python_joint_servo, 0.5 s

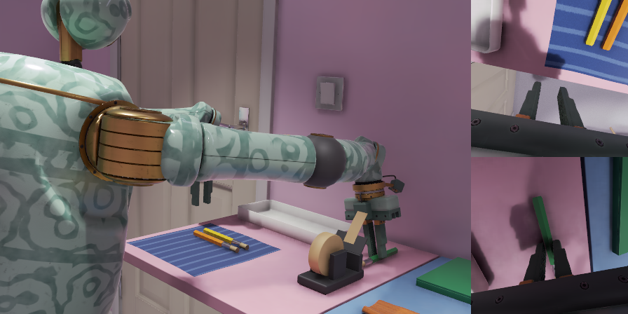R joints 97 23 -90 47 109 -107 58, 679 -291 20, 1 -23 -97, 2 -97 23, 13. L joints 94 33 -81 96 121 -117 11, 541 152 61, 0 1 -100, -100 -1 0, 28. Torso joints 215. Base. Camera -295 -891 414, 66 73 -18, 74 -67 3
right.servo_j([1.692, 0.393, -1.570, 0.814, 1.903, -1.876, 1.012])
right.gripper.move(0.013)
left.servo_j([1.645, 0.584, -1.411, 1.676, 2.115, -2.034, 0.200])
left.gripper.move(0.028)
torso.move(0.215)
base.move(0.000, 0.000, 0.000)

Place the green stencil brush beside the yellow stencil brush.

right.servo_j([1.705, 0.403, -1.566, 0.840, 1.913, -1.896, 1.017])
right.gripper.move(0.000)
left.servo_j([1.646, 0.586, -1.411, 1.680, 2.116, -2.035, 0.201])
